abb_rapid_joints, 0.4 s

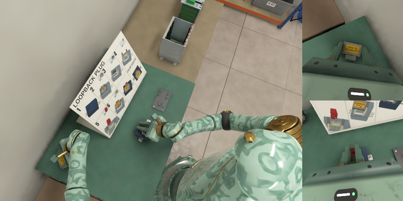R joints 32 8 -64 109 22 -88 -113, 444 80 58, 65 37 -66, 50 -87 0, 15. L joints 65 48 -78 77 73 -106 -30, 536 462 17, 10 57 -82, 99 -16 1, 57. Torso joints 333. Base. Camera 251 279 1075, 24 -29 -93, -61 -79 9
T_ROB_R: MoveAbsJ [32.3,7.9,-64.2,108.9,21.8,-87.7,-113.4], vmax, fine, tool0;
T_ROB_R: g_MoveTo 14.9;
T_ROB_L: MoveAbsJ [65.3,47.9,-78.0,77.1,72.5,-106.3,-30.2], vmax, fine, tool0;
T_ROB_L: g_MoveTo 57.2;
Set_torso [333.4];
Set_base [0.0,0.0,0.0];

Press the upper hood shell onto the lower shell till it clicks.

T_ROB_R: MoveAbsJ [32.4,6.9,-65.4,108.0,20.0,-89.8,-113.5], vmax, fine, tool0;
T_ROB_R: g_MoveTo 9.3;
T_ROB_L: MoveAbsJ [65.3,47.8,-78.0,76.8,72.4,-106.0,-30.4], vmax, fine, tool0;
T_ROB_L: g_MoveTo 47.2;
Set_base [0.1,0.0,0.0];
